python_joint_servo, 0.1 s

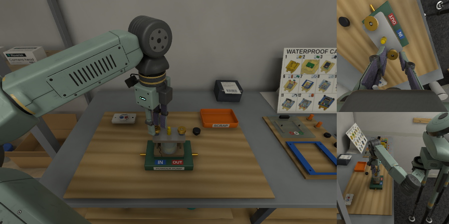R joints -71 110 62 118 59 104 -114, 586 37 1027, 0 0 -100, -85 52 0, 30. Torso joints 615. Base. Head 0 39. Camera 242 0 1356, 78 0 -63, 0 -100 0
arm.servo_j([-1.236, 1.915, 1.084, 2.052, 1.027, 1.807, -1.988])
arm.gripper.move(0.030)
torso.move(0.615)
base.move(0.000, 0.000, 0.000)
head.move(-0.001, 0.681)

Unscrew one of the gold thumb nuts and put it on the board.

arm.servo_j([-1.210, 1.877, 1.059, 2.044, 1.045, 1.852, -1.484])
torso.move(0.616)
